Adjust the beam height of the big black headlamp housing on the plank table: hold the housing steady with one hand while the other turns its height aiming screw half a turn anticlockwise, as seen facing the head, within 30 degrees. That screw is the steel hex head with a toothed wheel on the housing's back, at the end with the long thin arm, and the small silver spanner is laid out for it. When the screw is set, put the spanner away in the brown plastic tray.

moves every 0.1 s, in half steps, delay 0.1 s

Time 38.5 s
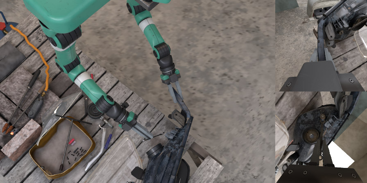C567 R516893360577546456559424525007e429847430 L550905408534565432411497454022e502847502

R477536492531514469500
R478538494531514469500
R480538496531514469500
R480538498529514468500
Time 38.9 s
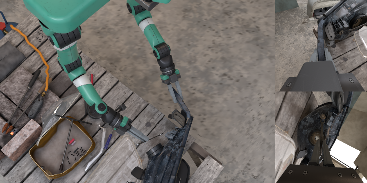C567 R511900358582538457544410504007e432847430 L550905408534565432411497454022e502847502

R484540501529514466500
R484540503529514466500
R488538503529514468500
R490526501520510478500
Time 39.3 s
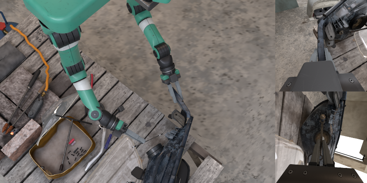C567 R509906359585531457529405488007e434848427 L550905408534565432411497454022e502847502

R496514500
hold
hold
R500500500
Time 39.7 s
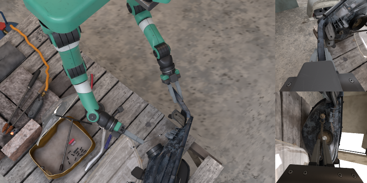C567 R508908359585528456521404481007e436848424 L550905408534565432411497454022e502847502

hold
R508502501
R522508504502500498500
R532512505
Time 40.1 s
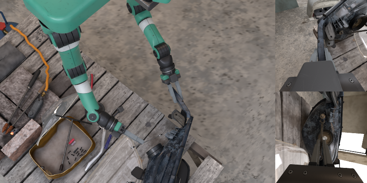C567 R509909359585528456521404481007e436848424 L550905408534565432411497454022e502847502

R532510507502502498500
R526506506
R519504508502500500500
R515504507
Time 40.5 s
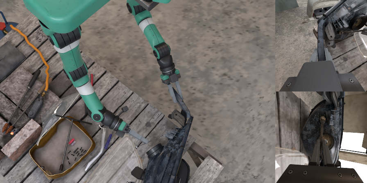C567 R514910360585527456520404479007e437848421 L550905408534565432411497454022e502847502

R514504505
R512502503
R510500503
R508496501496498504500
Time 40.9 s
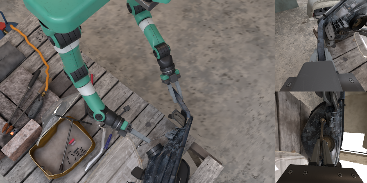C567 R516911361585528456520404479007e438848420 L550905408534565432411497454022e502847502

R508488499489496511500
R506482497482492517500
R508478497480490520500
R508476499478490522500
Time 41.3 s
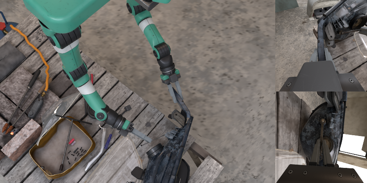C567 R517909361585531457527405485007e437848422 L550905408534565432411497454022e502847502

R510476499478490522500
R510474499478490522500
R512472501478488522500
R514472501478488522500
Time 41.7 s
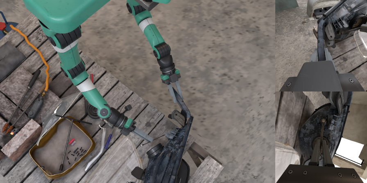C567 R518906360582537457540408498008e434848424 L550905408533565432411497454022e502847502

R514472503476488522500
R516474503476488522500
R516474505476488522500
R518474506478488522500
